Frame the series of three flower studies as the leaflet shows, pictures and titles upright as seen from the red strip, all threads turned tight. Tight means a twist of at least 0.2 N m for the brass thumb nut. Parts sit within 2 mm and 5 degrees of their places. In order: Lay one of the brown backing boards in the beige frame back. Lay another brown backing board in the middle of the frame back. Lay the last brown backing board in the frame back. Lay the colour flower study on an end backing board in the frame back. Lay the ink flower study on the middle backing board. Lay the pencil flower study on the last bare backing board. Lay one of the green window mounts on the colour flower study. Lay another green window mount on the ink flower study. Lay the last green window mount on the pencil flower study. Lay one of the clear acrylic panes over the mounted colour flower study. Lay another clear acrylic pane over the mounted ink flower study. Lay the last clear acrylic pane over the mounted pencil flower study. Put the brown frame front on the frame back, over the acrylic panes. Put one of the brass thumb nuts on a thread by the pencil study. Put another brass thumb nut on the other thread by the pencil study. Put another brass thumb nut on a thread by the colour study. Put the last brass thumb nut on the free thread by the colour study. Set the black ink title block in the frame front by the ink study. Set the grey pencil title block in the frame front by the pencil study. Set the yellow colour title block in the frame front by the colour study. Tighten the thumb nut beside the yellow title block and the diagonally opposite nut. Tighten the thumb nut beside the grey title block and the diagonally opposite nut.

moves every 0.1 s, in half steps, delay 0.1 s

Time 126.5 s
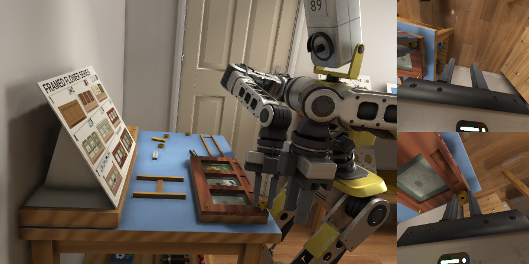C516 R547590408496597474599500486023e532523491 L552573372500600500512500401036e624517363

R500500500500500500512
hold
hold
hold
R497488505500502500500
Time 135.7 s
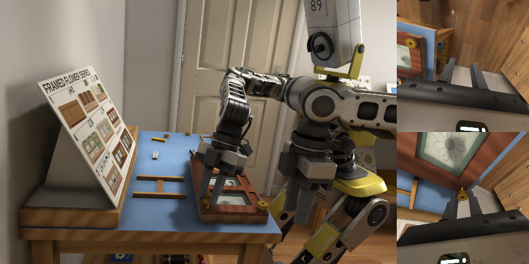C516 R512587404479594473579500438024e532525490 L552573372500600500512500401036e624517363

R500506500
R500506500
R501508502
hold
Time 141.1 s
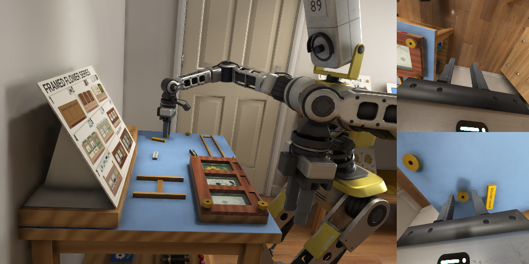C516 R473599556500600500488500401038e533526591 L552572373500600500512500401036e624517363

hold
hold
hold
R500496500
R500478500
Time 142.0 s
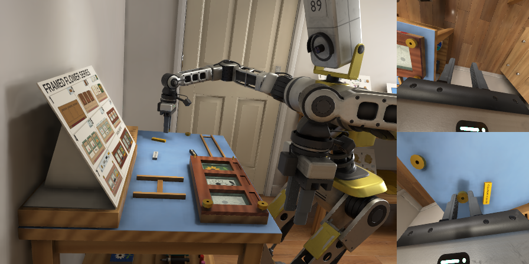C516 R473591556500600500488500401023e534524592 L552572373500600500512500401036e624517363

R526460429500478500500e491476486
R534480412500474500500
R536492407499472498500
R537500405499472498500
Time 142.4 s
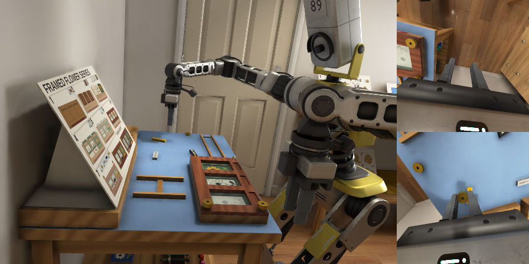C516 R478581543499600500502500400023e533520589 L552572372500600500512500401036e624517363

R535498403500472500500
R535498403500472500500
R537498405500472500500e471478448
R537498405500472500500
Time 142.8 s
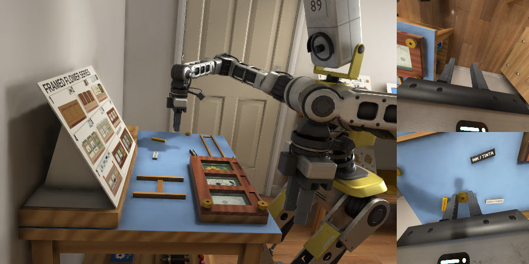C516 R487581519500600500526500403023e525516578 L552573373500600500512500401036e624517363

R536496405498472501500
R536498405497472499500
R536498405500472500500
R536502405500472500500
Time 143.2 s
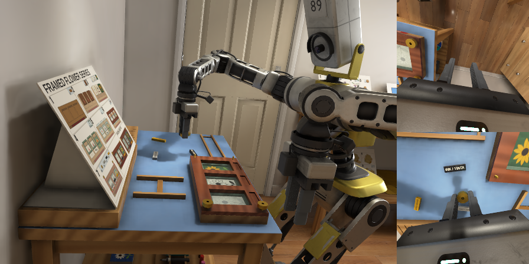C516 R494581502500600500543500410023e521514568 L552572373500600500512500401036e624517363

R532508413500474500500e482492428
R523524440498482501500
R513536467498490501500
R505528488
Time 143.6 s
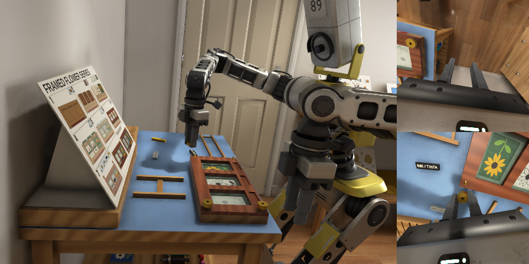C516 R500583484499600500558501419023e516513553 L552572372500600500512500401036e624517363

hold
R500500500
hold
R501502502
R514506510
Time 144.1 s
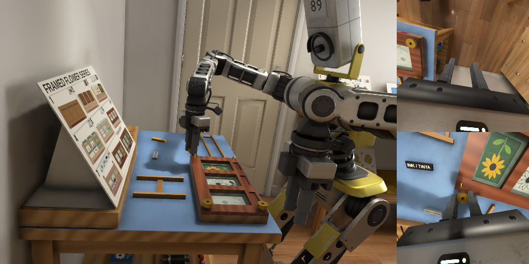C516 R501586483500600500560500420023e516515552 L552572373500600500512500401036e624517363

R524508518
R519508515
hold
R500504500
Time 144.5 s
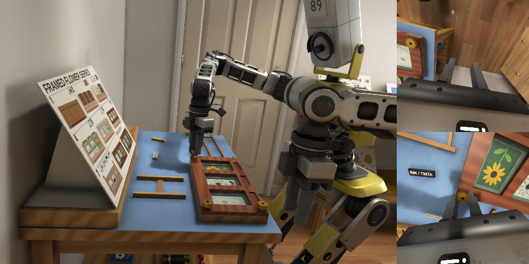C516 R504588485499600500560500420023e516515554 L552572373500600500512500401036e624517363

R500504500
R500506500
R500506500
R500506500
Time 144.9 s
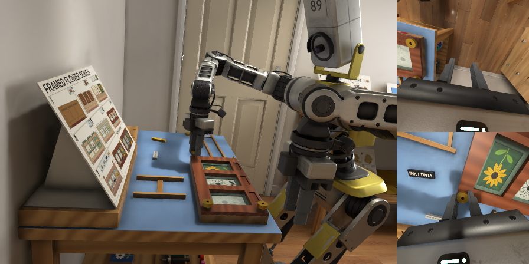C516 R504589485500600500560500420023e516516554 L552572372500600500512500401036e624517363

R500508500
hold
hold
hold
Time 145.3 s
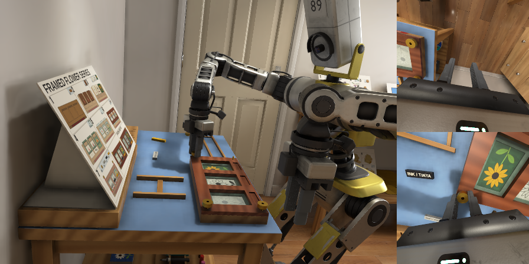C516 R504590485500600500560500420023e516516554 L552573372500600500512500401036e624517363

R500500500500500500512
hold
R501496502
R500476506500502500500
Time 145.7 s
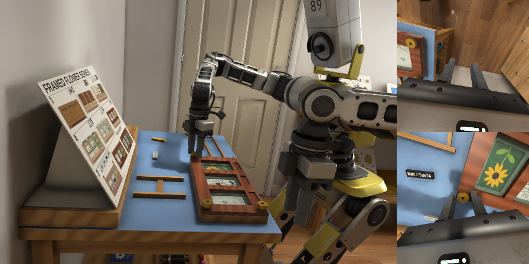C516 R504590485500600500560500420035e516516554 L552572373500600500512500401036e624517363

R500458519500504500500
R494460550500512500500
R490476583500522500503
R489490600500526500500e534500588
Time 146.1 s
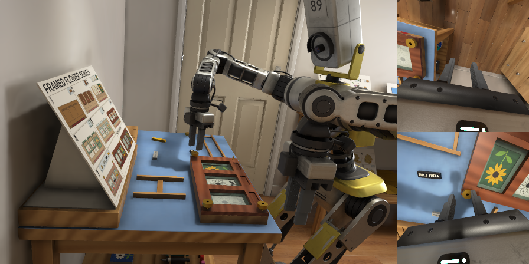C516 R504584490499600500556500417035e518514560 L552573372500600500512500401036e624517363

R490496604502526499503e540504588
R490498604502526499500e546510588
R490500604500526500500
R490502604500526500500
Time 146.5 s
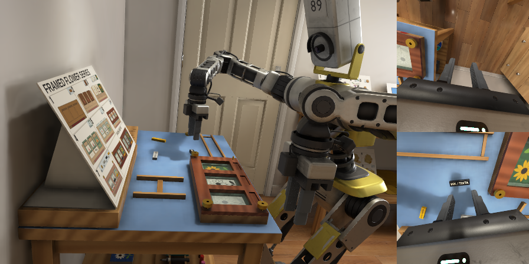C516 R501582515499600500537500407039e529516584 L552573372500600500512500401036e624517363

R490502604502526499503
R490500604501526497500
R488500604500526500500
R488500604500526500500
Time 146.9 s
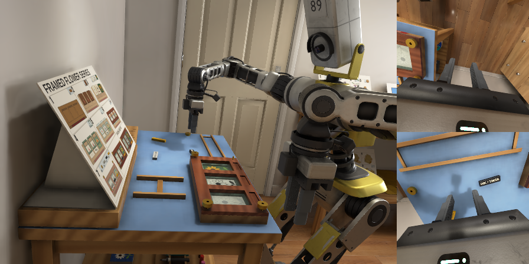C516 R500582534500600500521500402042e538522595 L552573372500600500512500401036e624517363

R490500604502526499503
R490500604502526499500
R490504602502526499500
R491522586500522500500
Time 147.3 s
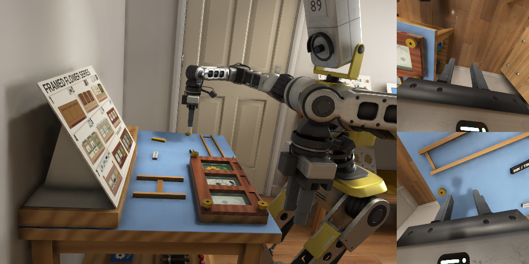C516 R497582557500600500501500400045e551529605 L552573372500600500512500401036e624517363

R493540565500516500500
R497550537502510499500
R498550513
R498532501
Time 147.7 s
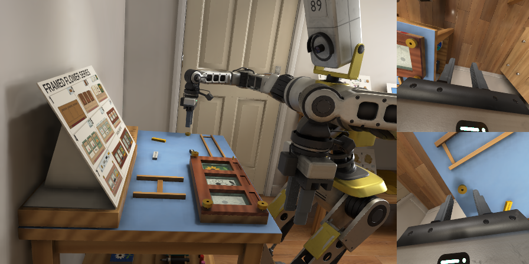C516 R496589571500600500489500401045e558533608 L552572373500600500512500401036e624517363

R500510500501500502500
hold
R500500500
R499502498500500500497
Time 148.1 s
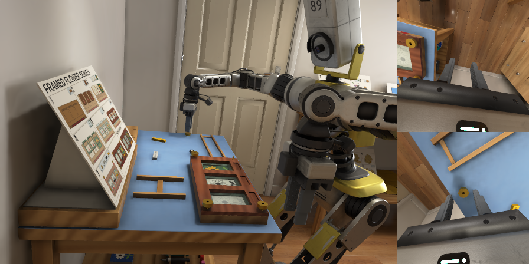C516 R496593571500600500488500401045e558534608 L552572373500600500512500401036e624517363

R499512498
R500524500500500500495
R500530500
R502526499
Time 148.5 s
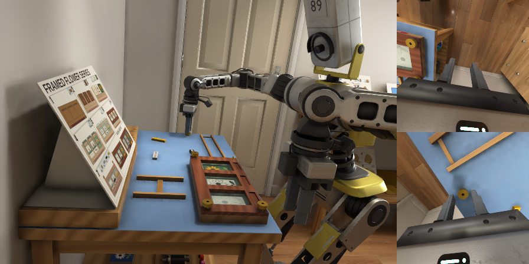C516 R496596571500600500488500401038e557534608 L552573372500600500512500401036e624517363

R500516500
R500506500500500500476
hold
hold
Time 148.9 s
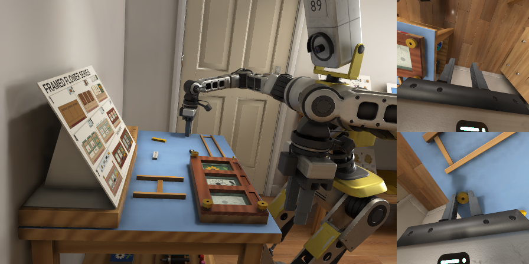C516 R496600571500600500488500401023e557534608 L552572373500600500512500401036e624517363

hold
R500496500
R500476500
R499450498
R504428492500496500500
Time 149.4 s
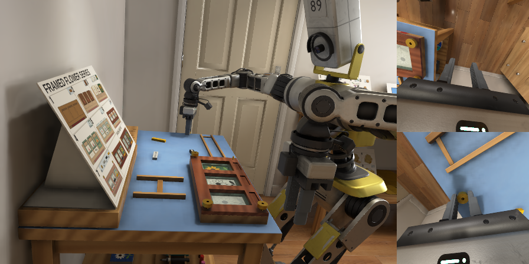C516 R496596571500600500488500401023e557534608 L552572373500600500512500401036e624517363

R509422482500492500500
R521440454500480500500
R535464424499468498500
R543484409499460498500
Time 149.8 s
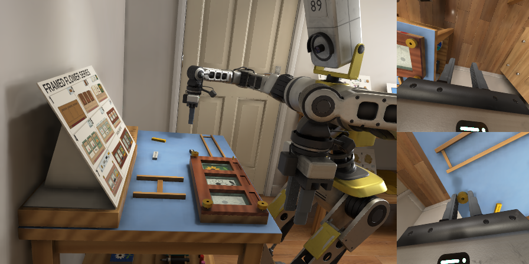C516 R499583564499600500499500400023e557533608 L552572373500600500512500401036e624517363

R546494404500458500500
R546498404500460500500e461472476
R546500404499460498500e456462472
R546498404497458499500
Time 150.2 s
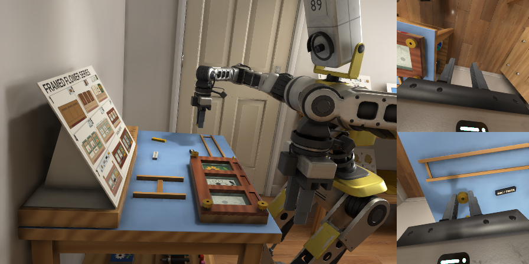C516 R510581541500600501532500405023e547526603 L552572373500600500512500401036e624517363

R546498404498458501500
R545498402500458500500
R545498402500460500500
R546498404497460499500
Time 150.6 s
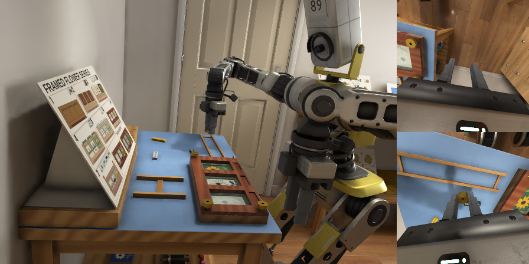C516 R520581520500600501560501420023e534519590 L552572372500600500512500401036e624517363

R546498404497458499500e442462415
R545498402500458500500
R543498403500458500500
R544502405497460499500
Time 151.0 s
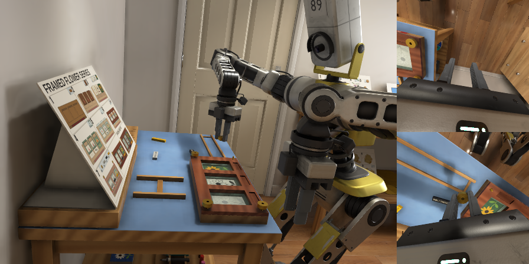C516 R530580500500600501581501442023e522511570 L552573372500600500512500401036e624517363

R542506412497464499500e469486401
R530524436498474501500
R516536464498484501500
R507528487
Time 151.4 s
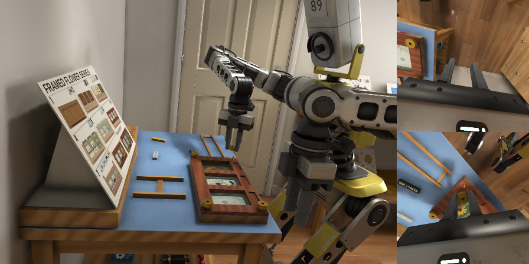C516 R536584487500600500591500459023e518510555 L552573372500600500512500401036e624517363

R501510497500498500500
hold
R498500501
R499502503
R506506513
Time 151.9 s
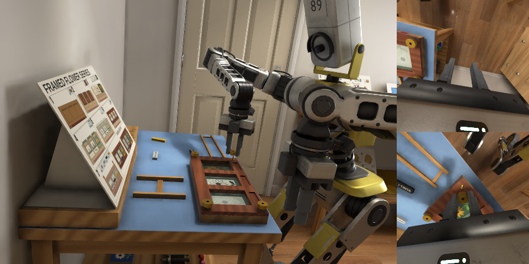C516 R537586486500600500592500461023e517512552 L552572372500600500512500401036e624517363

R512508524
R510508518
R504506507
R501506502
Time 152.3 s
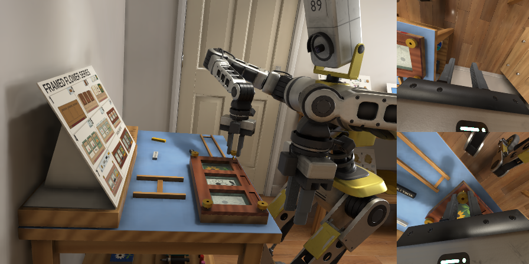C516 R538588489500600500592500460023e517513555 L552572373500600500512500401036e624517363

R498504501
R498504501
R500506500
R500506500
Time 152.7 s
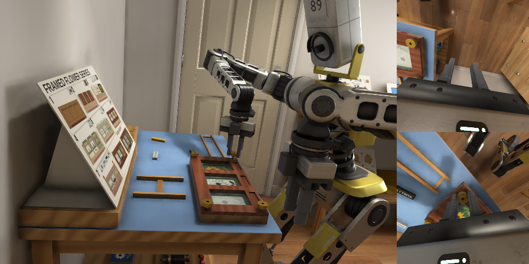C516 R538589489500600500592500460023e517513555 L552572373500600500512500401036e624517363

R500508500
hold
hold
hold
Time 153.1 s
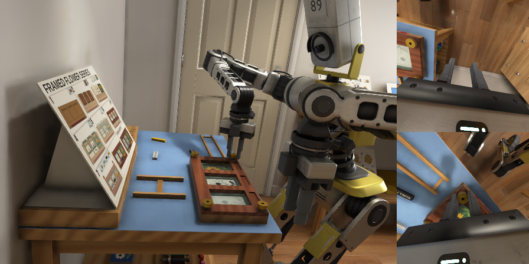C516 R538590489500600500592500460023e516514555 L552573372500600500512500401036e624517363

R500500500500500500512
hold
hold
hold
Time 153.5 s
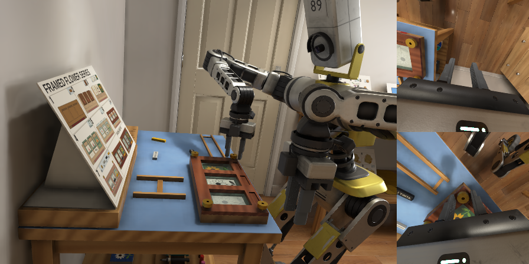C516 R538590489500600500592500460035e516514555 L552572373500600500512500401036e624517363

R500496500
R498476501500506500500
R493458504500516500500
R479460513500538500500e513476529
R469474520500562500500e515482535
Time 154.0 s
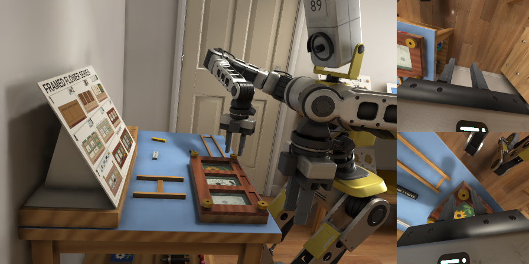C516 R538586490500600500590500456035e517512556 L552573372500600500512500401036e624517363

R462488526500578500500e514492538
R458496528500582500500e512500538
R456500528500584500500e513502534
R458502528500586500500e513502534
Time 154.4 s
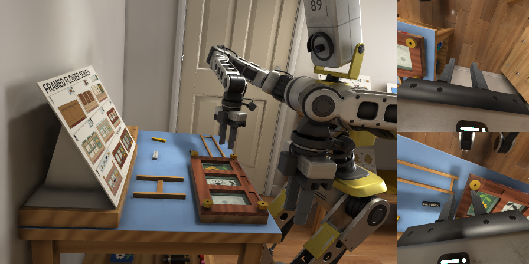C516 R529582495500600500549500413035e521510566 L552572373500600500512500401036e624517363

R458500528500586500500e513502529
R458500528500584500500e513502527
R458500528500584500500e512502526
R458500528500584500500
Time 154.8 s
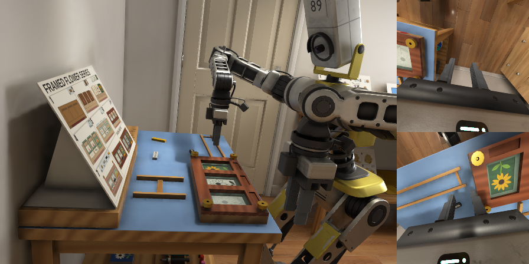C516 R520582501500600500488500401035e524511572 L552573372500600500512500401036e624517363

R458500528500586500500
R459500529502586499500
R458500528502584499500
R458504528501582502500e509498514
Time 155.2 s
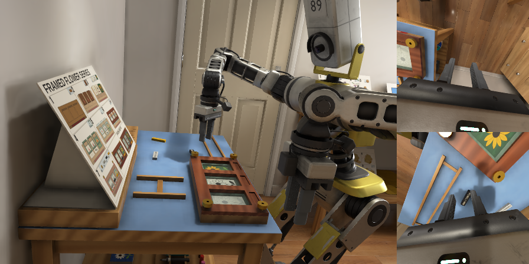C516 R512582507501600500437500422035e525512576 L552572372500600500512500401036e624517363

R463520524501572502500e505502509
R472536519500558500500e499510504
R485548511500534500500
R493548504
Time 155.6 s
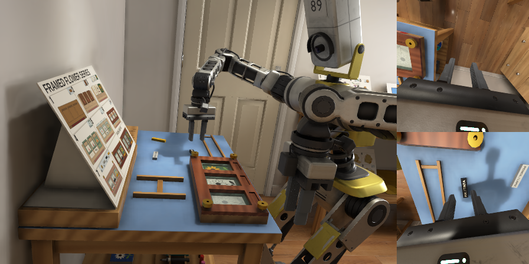C516 R505586512501600500406501465035e526513578 L552573372500600500512500401036e624517363

R500530500500502500500
R500510500500500500500
R500500500
hold
hold
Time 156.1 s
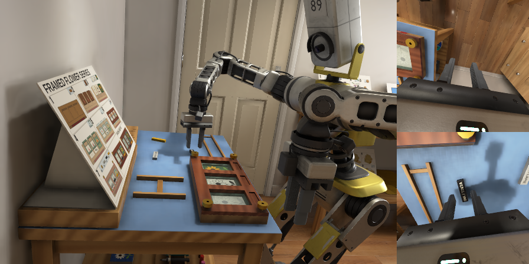C516 R504593512500600500405500470035e525515577 L552573373500600500512500401036e624517363

hold
R499512498
R499524498500500500493
R500530500
R500528500
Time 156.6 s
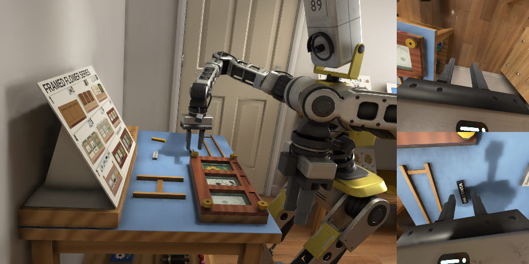C516 R504595512500600500405500470030e524516577 L552573372500600500512500401036e624517363

R500518500
R500506500500498500479
hold
hold
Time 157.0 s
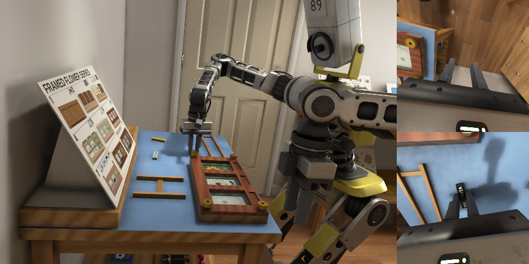C516 R504599512500600500405500469015e524518576 L552572372500600500512500401036e624517363

hold
R500496500
R500476500
R499452498
R503430495500494500500
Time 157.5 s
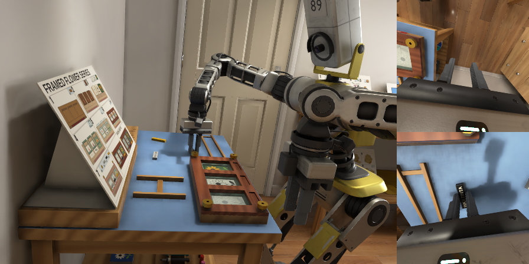C516 R504597512500600500405500469015e524517577 L552573372500600500512500401036e624517363

R509422487500482500500e510466499
R522440468503458501500e498468480
R531464451503434503500e488472460
R538486440505420503500
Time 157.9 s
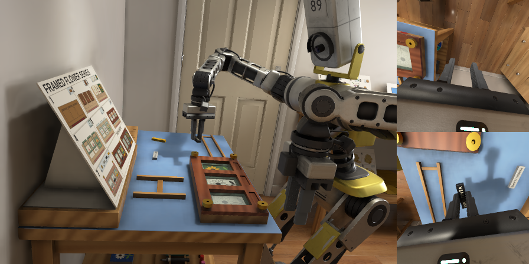C516 R506583509499600500411500455015e525511576 L552572373500600500512500401036e624517363

R541496435503414503500
R541500435503412501500
R541500435503412501500
R541500435505414503500e483492432
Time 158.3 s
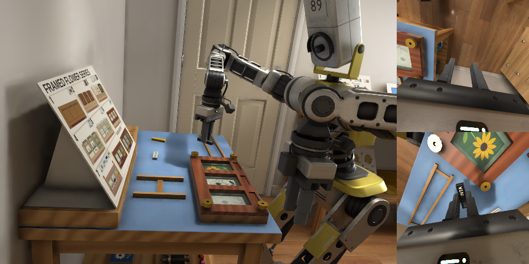C516 R515581494496600502461500408015e520508561 L552572373500600500512500401036e624517363

R540500433505414503500e486490429
R540500433504412501500e489494430
R541500435506412500500
R539498436507414502500
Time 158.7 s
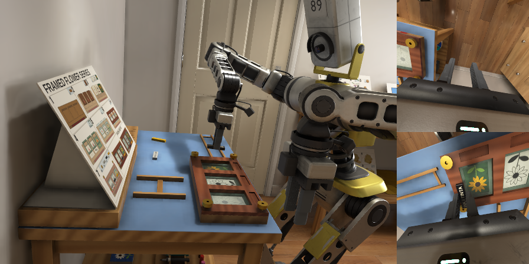C516 R523581481493600503516504401015e518507549 L552572372500600500512500401036e624517363

R539500436507414502500
R541500435509412501500
R541500435509412501500e507504422
R541498435509414501500e514500422
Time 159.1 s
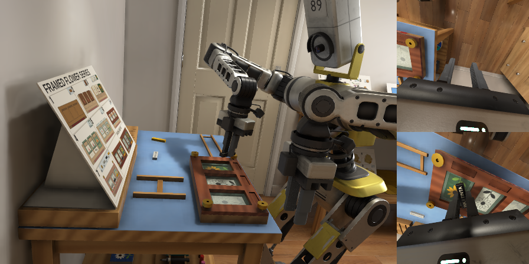C516 R532581466490599503578510438015e518508529 L552572373500600500512500401036e624517363

R539500436509414501500e517502426
R538508440509420501500e516512430
R533520446507430502500
R520536464504452501500
